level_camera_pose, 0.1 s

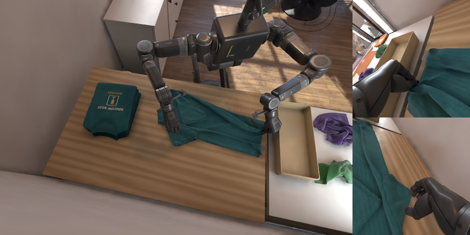R -19 967 376, 1 100 0, 37 0 -93, 36, tips 15 21 124, 21 72 125, 4 72 125, -12 73 122, -27 75 110. L 515 1018 357, 0 100 0, -55 0 84, 0, tips 12 -48 123, 22 -47 125, 1 -51 127, -13 -47 122, -28 -49 110. Base. Camera 1070, -1 92 40, 100 1 0
R495742344501600500537500407036t500500500i500500500m500500500r500500500l500500500 L629754339500600500445500584000t500500500i500500500m500500500r500500500l500500500 B500500500

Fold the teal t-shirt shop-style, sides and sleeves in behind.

R496742346501600500551499414036 Lt507469482i497519490m503512493
